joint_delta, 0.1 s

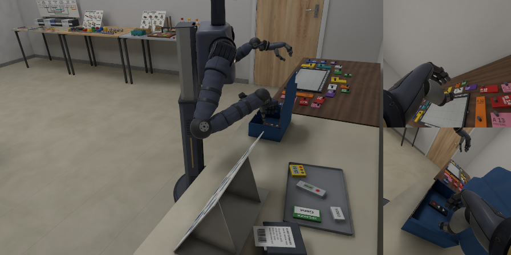R joints -24 39 -5 141 63 -63 -37, 285 -132 860, 9 23 -97, 38 89 24, 42, tips 15 18 124, 21 75 126, 4 75 126, -13 76 122, -28 78 109. L joints -17 32 31 134 41 -50 4, 469 389 1009, 62 0 -79, -79 0 -62, 30, tips 15 -24 124, 21 -69 125, 4 -69 125, -12 -70 122, -27 -72 109. Torso joints 699. Base. Camera 82 -1494 1543, -12 87 -48, 99 10 -6

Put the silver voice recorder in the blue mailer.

R349554654492653556366517t500491500i500510500m500509500r500509500l501507500 L497498500500499502498499t500500500i500500500m500500500r500500500l500500500 B500500500
